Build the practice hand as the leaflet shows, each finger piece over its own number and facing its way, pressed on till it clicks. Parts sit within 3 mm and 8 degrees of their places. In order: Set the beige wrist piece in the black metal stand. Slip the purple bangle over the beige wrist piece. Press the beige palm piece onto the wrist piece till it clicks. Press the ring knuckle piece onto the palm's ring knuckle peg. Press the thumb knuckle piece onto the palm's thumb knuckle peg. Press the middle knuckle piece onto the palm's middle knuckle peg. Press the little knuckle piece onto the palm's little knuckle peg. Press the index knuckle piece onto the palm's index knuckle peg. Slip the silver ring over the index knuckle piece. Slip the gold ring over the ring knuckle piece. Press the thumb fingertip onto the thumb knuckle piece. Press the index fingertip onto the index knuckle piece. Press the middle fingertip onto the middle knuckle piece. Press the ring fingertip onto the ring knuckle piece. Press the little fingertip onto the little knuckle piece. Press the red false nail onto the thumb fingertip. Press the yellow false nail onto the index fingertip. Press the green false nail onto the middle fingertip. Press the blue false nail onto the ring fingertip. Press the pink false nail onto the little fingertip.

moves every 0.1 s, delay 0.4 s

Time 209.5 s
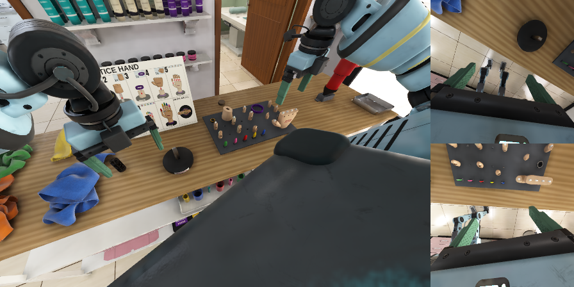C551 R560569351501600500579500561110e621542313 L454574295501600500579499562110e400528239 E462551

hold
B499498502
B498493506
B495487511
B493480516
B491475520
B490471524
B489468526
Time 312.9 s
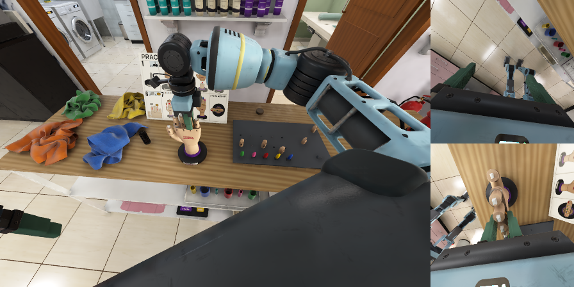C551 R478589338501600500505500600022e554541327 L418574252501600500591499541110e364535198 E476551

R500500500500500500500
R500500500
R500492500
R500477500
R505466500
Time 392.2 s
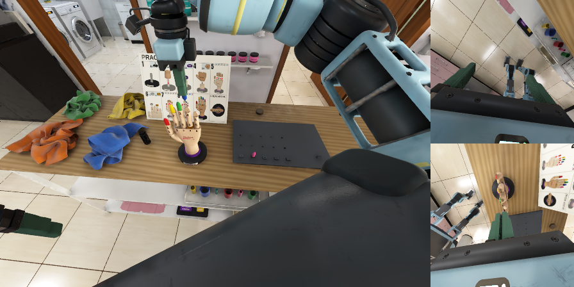C551 R478558337501600499505501600002e551520324 L418574252501600500591499541110e364536198 E476551

R500516500
R500521501
R500518500
R500513499500500501500
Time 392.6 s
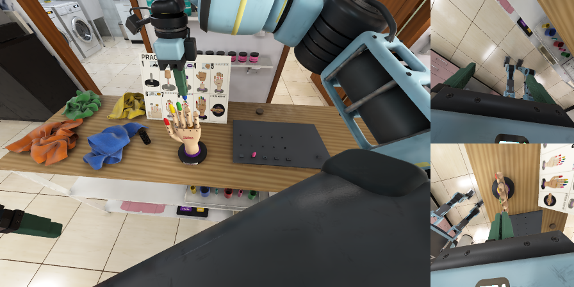C551 R478558337501600499505501600002e551521324 L418574252501600500591499541110e364536198 E476551

R500511500
R500510500
R500509500e501500501
R500508500
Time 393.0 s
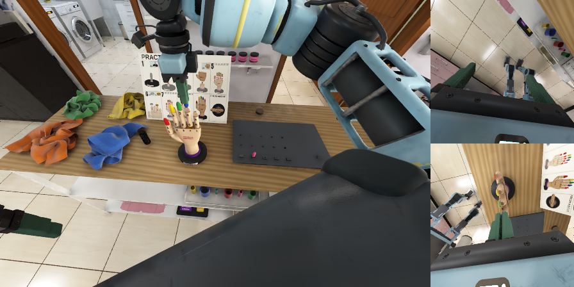C551 R478566337501600499505501600002e553525325 L418574252501600500591499541110e364536198 E476551

hold
R500502501
R500500501
R500499501
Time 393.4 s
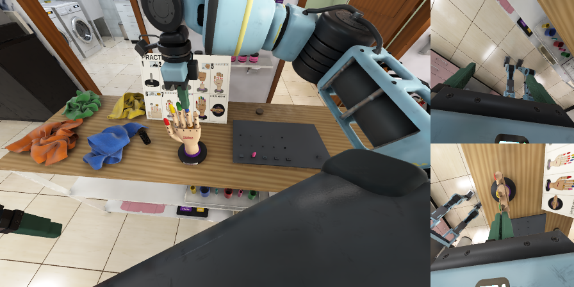C551 R478568337500600499505501600002e553525325 L418574252501600500591499541110e364536198 E476551

hold
R500499500
hold
hold
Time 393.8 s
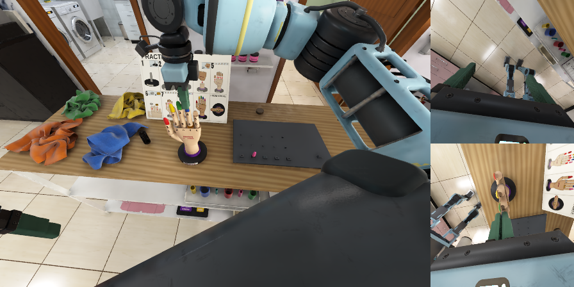C551 R478568337500600499505501600002e553525325 L418573252501600500591499541110e364535198 E476551

hold
R500499500500500500512
hold
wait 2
R500498500
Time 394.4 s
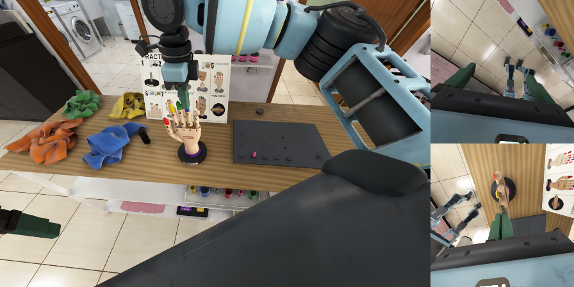C551 R478568337500600499505501600002e553525325 L418573252501600500591499541110e365535198 E476551

R501485500
R504475500
R517487498
R532506497
R538522498500501500500
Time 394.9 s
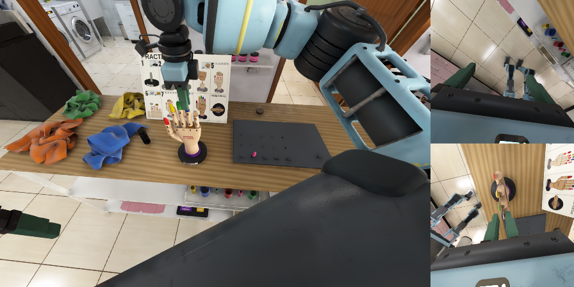C551 R478567337500600499505501600014e553524325 L418573252501600500591499541110e365535198 E476551

R537530498500501500503e540514501
R536534496
R536533496
R537535496
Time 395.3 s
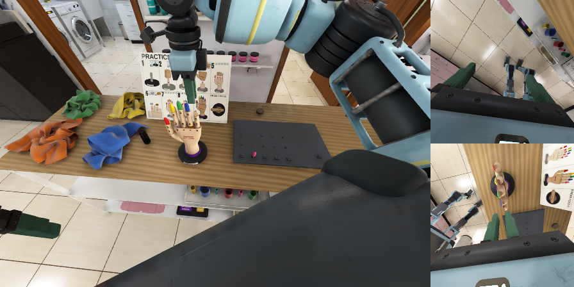C551 R486563336500600499505501600014e561523325 L418573252501600500591499541110e365535198 E476551

R537533497500501499500
R536534497
R536533497
R536533497500501500500e535512486
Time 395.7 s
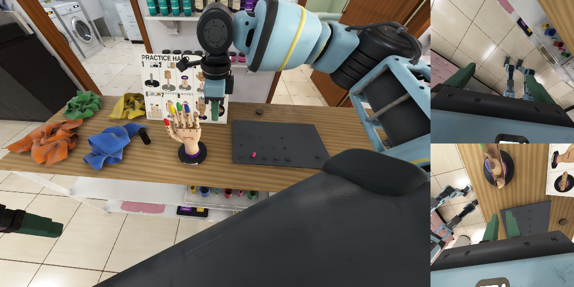C551 R504580335500600500506500600017e582534325 L418574252501600500591499541110e364536198 E476551

R536533497
R537533496
R535533497
R527531498
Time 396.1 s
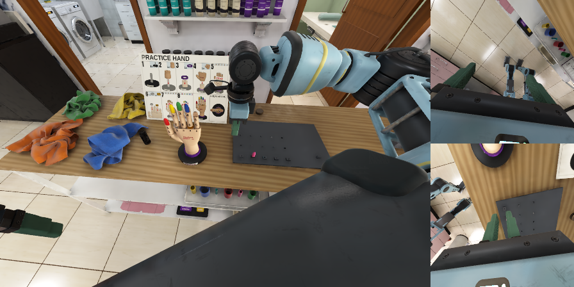C551 R520595333500600500507500600017e598541320 L418574252501600500591499541110e364536198 E476551

R518526498
R508515499
R502505500500501500500
hold
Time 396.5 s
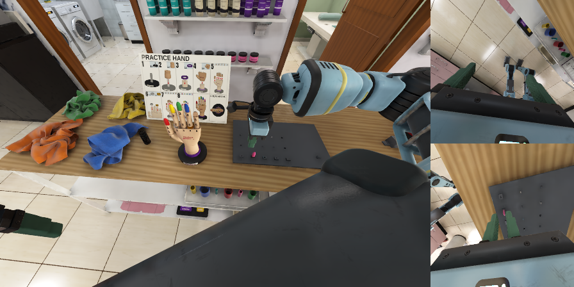C551 R536610332501600500507500600017e610546312 L418574252501600500591499541110e364536198 E476551

hold
R500510500
R500519500
R501518500
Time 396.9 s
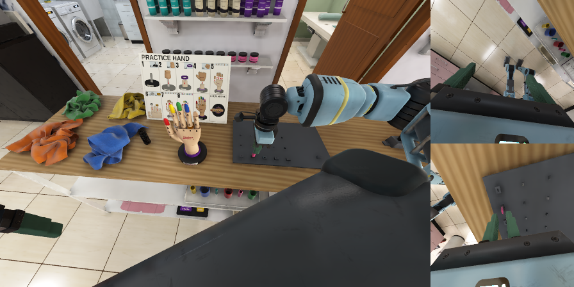C551 R539615331500600500508500600017e612548311 L418574252501600500591499541110e364536198 E476551

R500511500
R500505500
hold
R500500500
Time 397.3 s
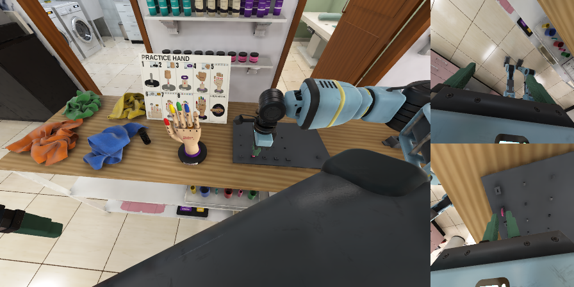C551 R539619331501600500508500600017e612549311 L418574252501600500591499541110e364536198 E476551

R500500500500500500482
hold
hold
hold
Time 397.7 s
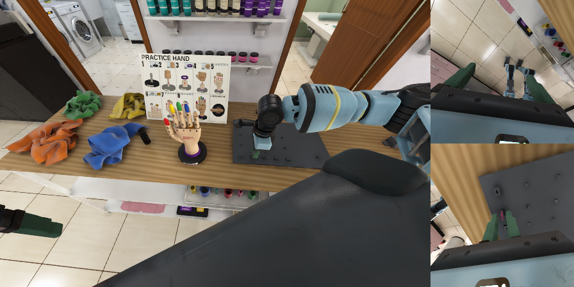C551 R539622331501600500508500600017e612550311 L418574252501600500591499541110e364536198 E476551

hold
hold
R499483501e499492501
R496466501e498486502
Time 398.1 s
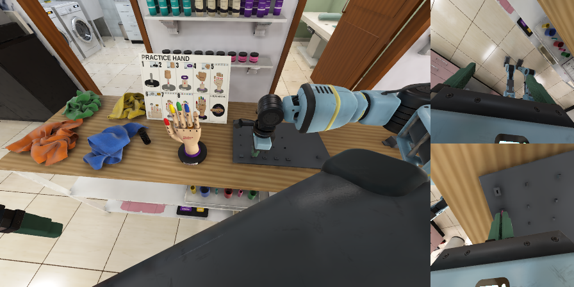C551 R539622331501600499508500600003e612550311 L418574252501600500591499541110e364536198 E476551

R486459501e491485507
R475458502e480486514
R466459503e472485518
R463460503500499500500
R462461504
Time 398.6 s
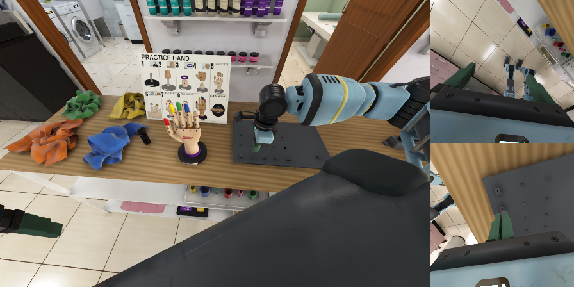C551 R536610332500600500508500600002e610546313 L418574252501600500591499541110e364536198 E476551

R462463504500499500500
R462462504
R461462503500499500500e461478510
R461462503
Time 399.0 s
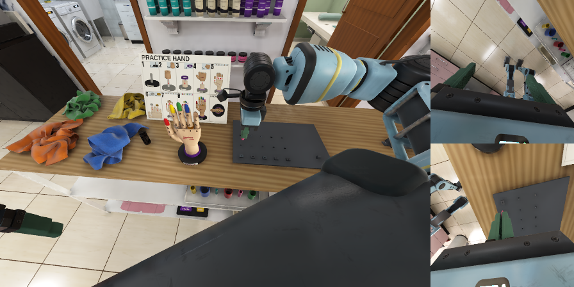C551 R520593333500600500507500600002e596539320 L418575252501600500591499541110e364536198 E476551

R462462504500499500500
R462462504
R463463504
R468472503
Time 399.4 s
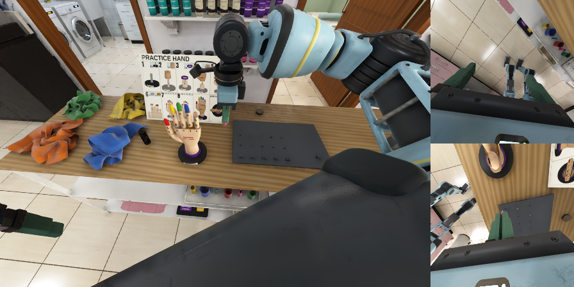C551 R503576335501600500506500600002e579531325 L418575252501600500591499541110e364536198 E476551

R475482502
R486491502
R496497501
R500500500500499500500
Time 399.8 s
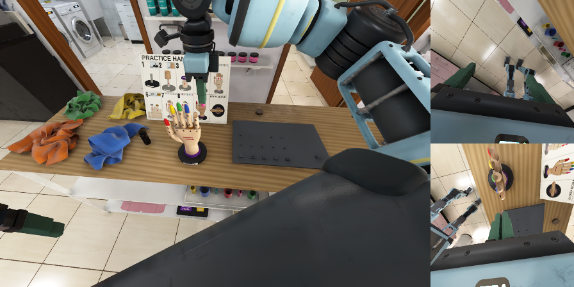C551 R487561337501600499505501600002e561523325 L418575252501600500591499541110e364536198 E476551

hold
hold
hold
hold
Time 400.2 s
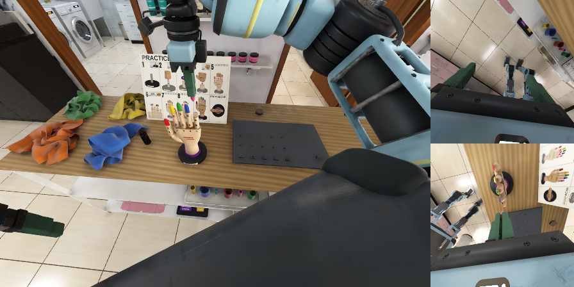C551 R483559337501600499505501600002e557522325 L418575252501600500591499541110e364536198 E476551

hold
R501501500
hold
R500500500
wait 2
R500511500
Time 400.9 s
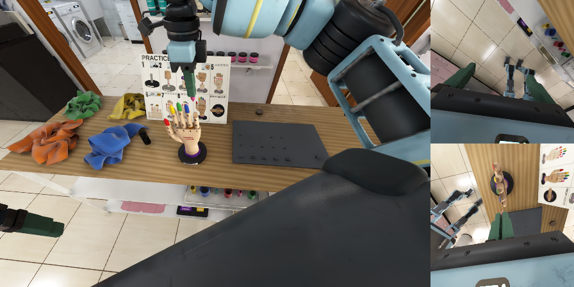C551 R484559337501600499505501600002e557522325 L418575252501600500591499541110e364536198 E476551

R500522500e504509502
R500526500e506509502
R500522500
R500517499
R500514500
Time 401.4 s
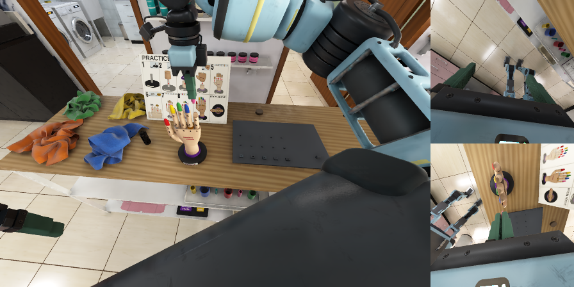C551 R484562337501600499504501600002e557523325 L418575252501600500591499541110e364536198 E476551

R500511500
R500509500
R500508500
R500508500
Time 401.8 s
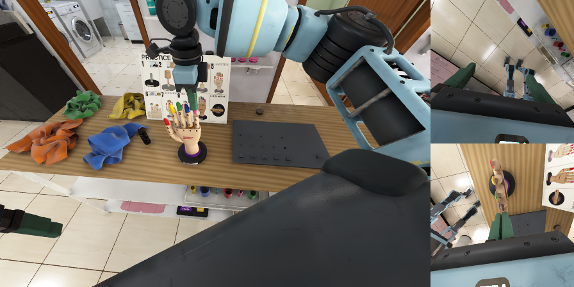C551 R484571337501600499505501600002e559527326 L418574252501600500591499541110e364536198 E476551

R500507500
hold
R500501500
R500499500
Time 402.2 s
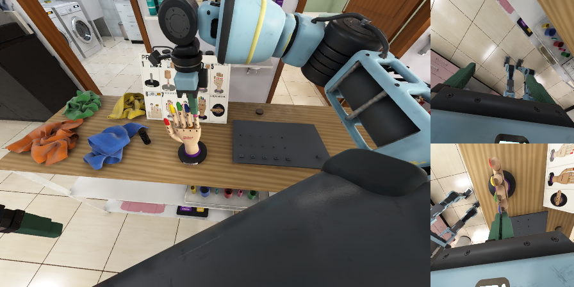C551 R484574337501600500504500600002e559529326 L418574252501600500591499541110e364536198 E476551

hold
R500499500
hold
hold
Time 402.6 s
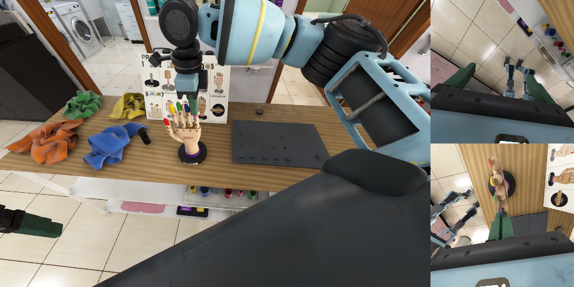C551 R484574337501600499505501600002e559529326 L418574252501600500591499541110e364536198 E476551

R500499500500500500512
hold
hold
hold
R500492500
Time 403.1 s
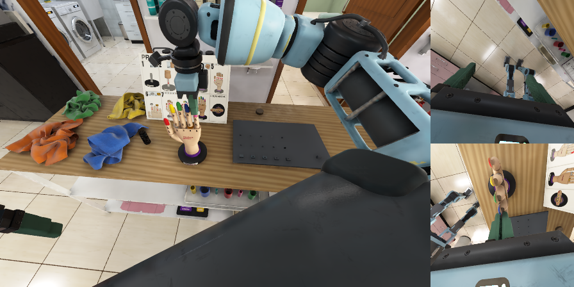C551 R484574337501600499504501600002e559529326 L418574252501600500591499541110e364536198 E476551

R500478500
R509471500500500500511
R524475500e521487497
R539482501500500500521e535491497
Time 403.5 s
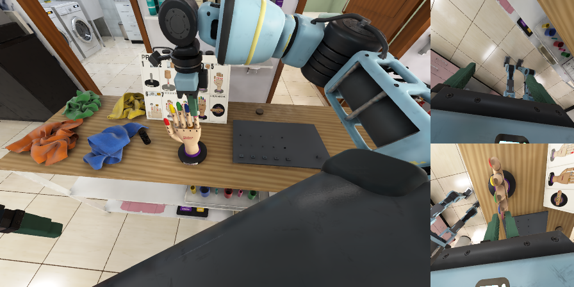C551 R484573337501600499504501600014e559528326 L418574252501600500591499541110e364536198 E476551

R549490501e545498496
R550495500500500500511
R544497500
R531498500
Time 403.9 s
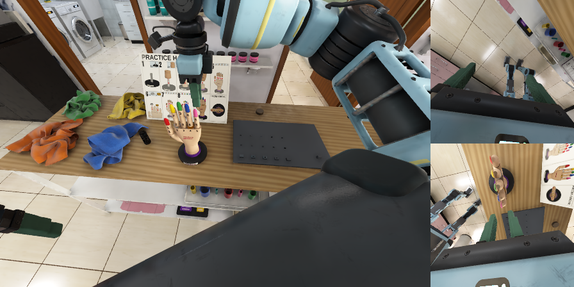C551 R491562337501600499504501600032e568523325 L418574252501600500591499541110e365536198 E476551

R514499500
hold
hold
hold
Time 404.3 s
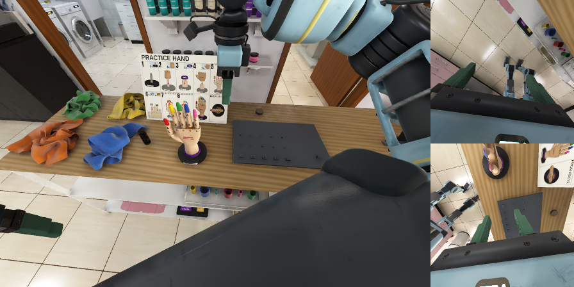C551 R511560337500600500505500600050e585525322 L418574252501600500591499541110e364536198 E476551

hold
hold
hold
hold
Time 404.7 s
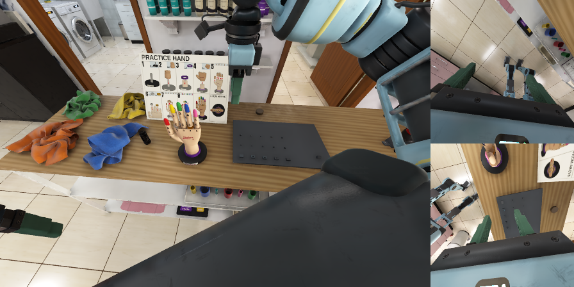C551 R513560337501600499504500600050e585525322 L418574252501600500591499541110e364536198 E476551

hold
hold
hold
hold
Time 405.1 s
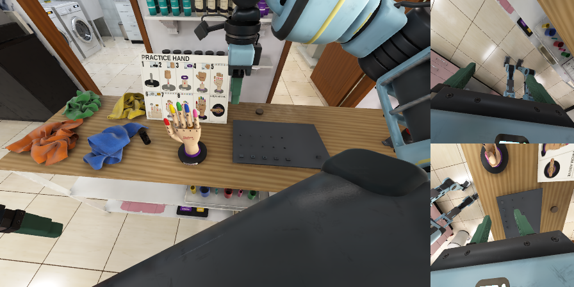C551 R513560337501600499504501600050e585525322 L418574252501600500591499541110e364536198 E476551

hold
hold
hold
hold
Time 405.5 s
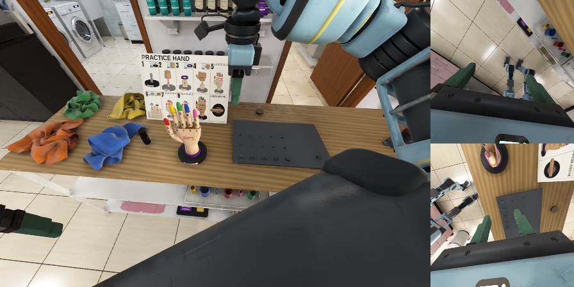C551 R513560337501600499504501600050e585525322 L418574252501600500591499541110e364536198 E476551

done
